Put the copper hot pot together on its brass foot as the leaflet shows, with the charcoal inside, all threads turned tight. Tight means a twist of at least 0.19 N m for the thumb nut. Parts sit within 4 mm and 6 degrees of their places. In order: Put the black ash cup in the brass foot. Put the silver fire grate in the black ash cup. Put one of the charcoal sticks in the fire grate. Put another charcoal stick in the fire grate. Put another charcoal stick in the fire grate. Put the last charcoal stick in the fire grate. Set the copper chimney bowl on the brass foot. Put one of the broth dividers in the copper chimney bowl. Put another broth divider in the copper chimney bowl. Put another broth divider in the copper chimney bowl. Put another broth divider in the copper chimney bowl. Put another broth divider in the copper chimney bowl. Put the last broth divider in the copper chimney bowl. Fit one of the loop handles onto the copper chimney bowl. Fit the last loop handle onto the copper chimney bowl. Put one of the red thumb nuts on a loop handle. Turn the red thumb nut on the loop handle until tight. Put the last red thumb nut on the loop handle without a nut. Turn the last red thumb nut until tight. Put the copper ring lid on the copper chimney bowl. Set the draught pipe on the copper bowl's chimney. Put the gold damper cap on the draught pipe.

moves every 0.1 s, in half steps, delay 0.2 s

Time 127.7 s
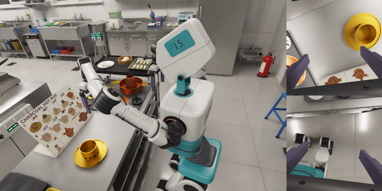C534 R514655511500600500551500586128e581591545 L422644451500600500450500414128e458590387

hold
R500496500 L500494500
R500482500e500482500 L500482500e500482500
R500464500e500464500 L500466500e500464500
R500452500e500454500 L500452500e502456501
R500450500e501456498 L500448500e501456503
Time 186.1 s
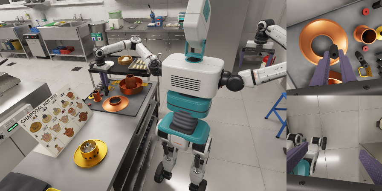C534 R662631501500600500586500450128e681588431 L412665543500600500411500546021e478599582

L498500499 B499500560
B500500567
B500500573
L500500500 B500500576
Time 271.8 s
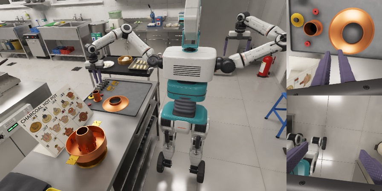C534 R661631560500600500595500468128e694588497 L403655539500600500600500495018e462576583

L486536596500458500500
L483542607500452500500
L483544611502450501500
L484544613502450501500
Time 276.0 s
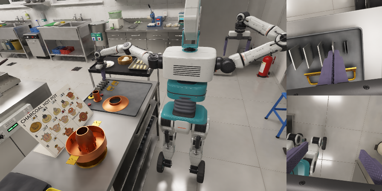C534 R661631560500600500595500468128e694588497 L389694624500600500531500595002e460615603

L502428422500512500500
L503430403500514500500
L503430396498516499500
L502430393498516499500
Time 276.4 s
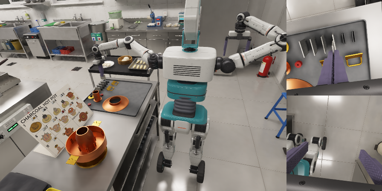C534 R661631560500600500595500468128e694588497 L390678611499600501537500593002e464603603

L501430395498514499500
L501430395498514499500
L501430395498516499500
L502432393498516499500
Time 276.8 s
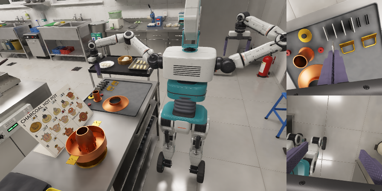C534 R661631560500600500595500468128e694588497 L390662588499600501547499588002e465592599

L503436396498514499500
L502452400498514499500
L501472409497512501500
L501490431497510501500
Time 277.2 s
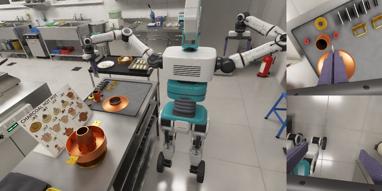C534 R661631560500600500595500468128e694588497 L391648565500600501557499582002e462585591

L501498455
L500500478498502499500
hold
hold
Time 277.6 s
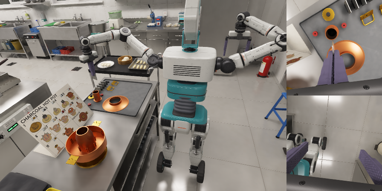C534 R661631560500600500595500468128e694588497 L392645553500600501562500578002e459582585

L500500500
B499500501
B492500508
B481500521
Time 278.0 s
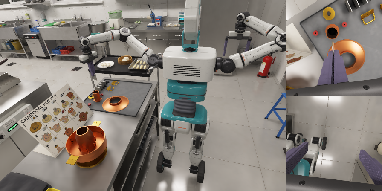C534 R661631560500600500595500468128e694588497 L391645552500600500562500578002e459582585

L499500494 B467499535
R496498495 B455498548
L497500493 B446497557
R498500499 B441497563
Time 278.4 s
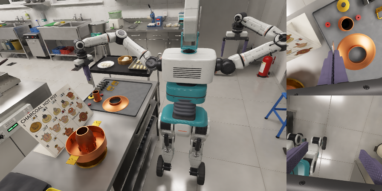C534 R654631558500600500597500476128e693588497 L386645529500600500556500583002e452582572

R500500500 B439496565
L501500498 B441496564
B446497559
L502498501499500502500 B454498550
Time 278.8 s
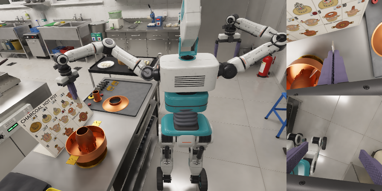C534 R638631549500600500600500495128e688588497 L380646469501600500539499592002e437582525

L499498504 B465499538
L501498506 B478499524
R502502504 L500498507 B491499510
R502502504 L500498507
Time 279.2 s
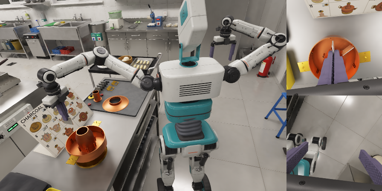C534 R628631540500600500600500509128e684587496 L384646425500600501526499597002e432582485

hold
R500500500
hold
L500500500
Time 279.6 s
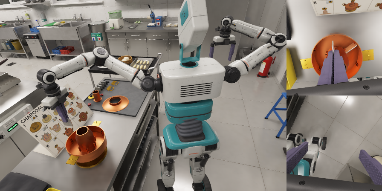C534 R628631541500600500600500509128e684588496 L385645424500600500525500597002e433582482

hold
hold
hold
L497514501
L495528504
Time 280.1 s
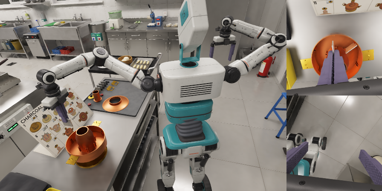C534 R628631540500600500600500509128e684588496 L385645424500600500525500597002e433582481

L495540504
L499542502
L503544499
L501544498
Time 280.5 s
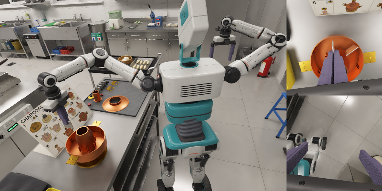C534 R628631540500600500600500509128e684588496 L384651424500600500525500597002e432584482

L500544500
L502542501
L503538499
L501532498
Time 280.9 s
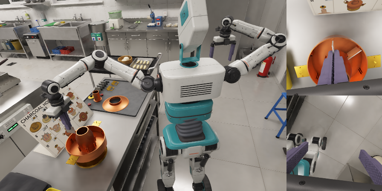C534 R628631540500600500600500509128e684588496 L384661424500600500525500597002e430586483

L500518500
hold
hold
hold
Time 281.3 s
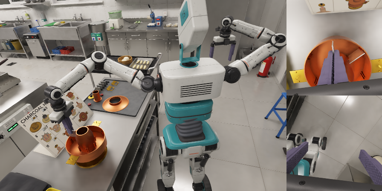C534 R628631540500600500600500509128e684588496 L384667424500600500525500597002e430588483

hold
L501502498
L503506499
L503510499
L501512498
L501512498
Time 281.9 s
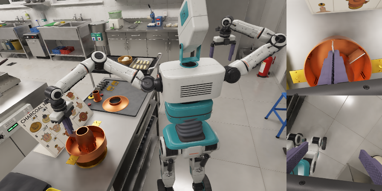C534 R628631540500600500600500509128e684588496 L385668424500600500525500597002e430588483

L500510500
L500510500
L500512500500498500500
L500512500
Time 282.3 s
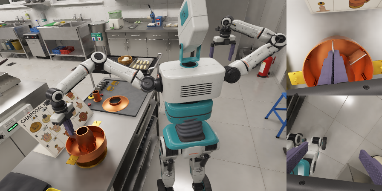C534 R628631540500600500600500509128e684588496 L385670424500600500525500597002e429588483

L500510500
L502510501
L503512499
L501512498
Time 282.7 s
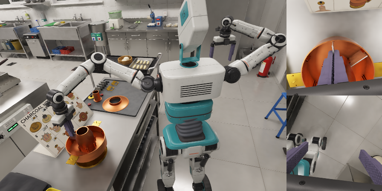C534 R628631540500600500600500509128e684588496 L385673424500600500524500597002e429589482

L500512500
L500510500
L500510500
L500510500
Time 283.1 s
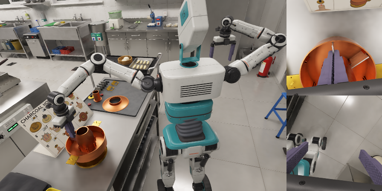C534 R628631540500600500600500509128e684588496 L385676424500600500524500597002e428590482

L500510500
L500510500
L500510500
L500512500
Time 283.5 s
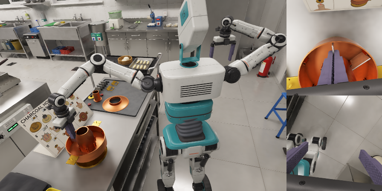C534 R628631540500600500600500509128e684588496 L385678424500600500524500597002e428590482

L500512500
L500512500
L500510500
L500510500
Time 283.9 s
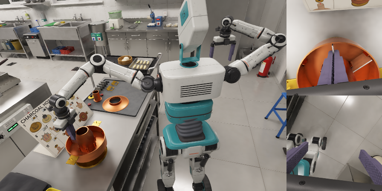C534 R628631540500600500600500509128e684588496 L385680424500600500524500597002e428591482

L500508500
hold
hold
L500504500500500500511
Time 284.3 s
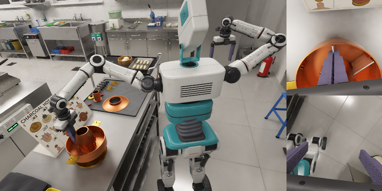C534 R628631540500600500600500509128e684588496 L385682424500600500524500597002e427592481

hold
hold
hold
hold
hold
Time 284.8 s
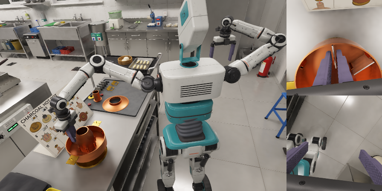C534 R628631540500600500600500509128e684588496 L385683424500600500524500597013e427592481

hold
L499480502
L500458500
L500436500
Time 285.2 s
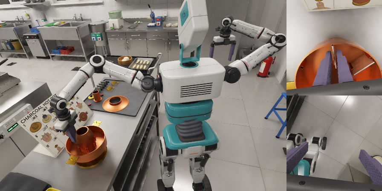C534 R628631540500600500600500509128e684588496 L385683424500600500524500597013e427592481

L500420500500500500505
L500414500
L500418500
L500434500
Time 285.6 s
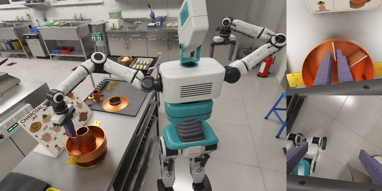C534 R628631540500600500600500509128e684588496 L385670424499600500525500597013e429588483

L500454500
L500478500
L500494500
hold
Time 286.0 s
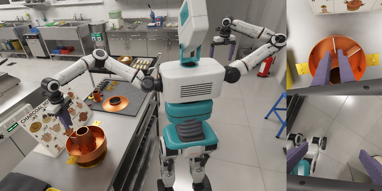C534 R628631540500600500600500509128e684588496 L385655424500600500524500597018e431584483

hold
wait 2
B504500496
B514500484
B529499468
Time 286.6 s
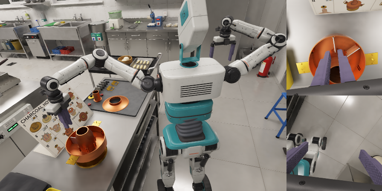C534 R628631540500600500600500509128e684588496 L385655424500600500524500597018e432584483

R501502506 L499498509500502500500 B543498453
B552497442
R503502502 L501498506 B557497436
B558497435
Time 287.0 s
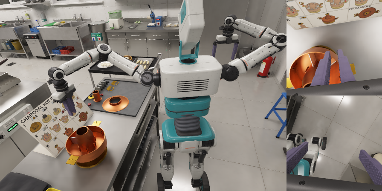C534 R636631546500600501600500498128e686588496 L381655457500600501536499593018e434584505

B554497440
B545497449
L501500496 B532498462
B518500478
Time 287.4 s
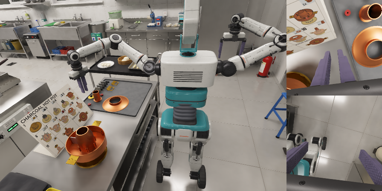C534 R651631555500600500598500480128e691588496 L384654516500600500553500585018e445584553

R496498495 L497502493
R494498498 L497502493
hold
R502500501
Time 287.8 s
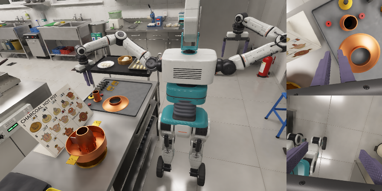C534 R656631556500600500597500474128e693588495 L387655532500600500557500582018e452584571

hold
hold
hold
hold
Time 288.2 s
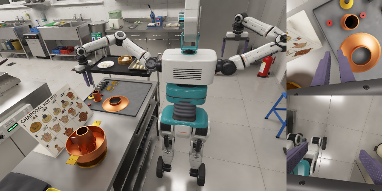C534 R655631556500600500597500474128e693588495 L387655531500600501557500582018e451584570

L500500500
hold
L500504507
L500510524500498500500
L500520550500494500500
L501530578500492500500
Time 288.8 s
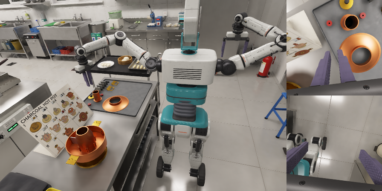C534 R655631556500600500597500474128e693588495 L387655531500600501557499582018e451584570

L502540600500490500500
L500546614500488500500
L500548621500488500500
L501548624500488500500
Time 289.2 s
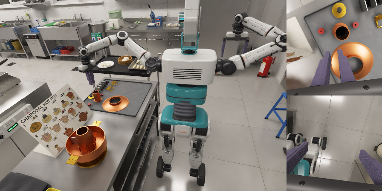C534 R655631556500600500597500474128e693588495 L387661547500600500553500585018e456586577

L501548624502488501500
L499548623502486501500
L501548624502486501500
L502550622500488500500
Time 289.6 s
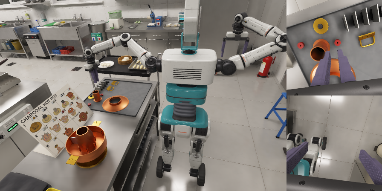C534 R655631556500600500597500474128e693588495 L387672574500600500544500590018e460593586

L501548616500488500500
L501542607503488499500
L501534588503492499500
L499524562502494501500
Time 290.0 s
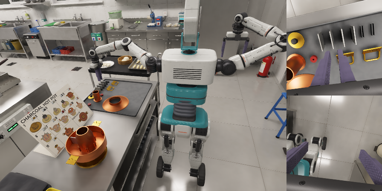C534 R655631556500600500597500474128e693588495 L387683600500600498535501594018e460603590

L497514537
hold
L499500504
hold
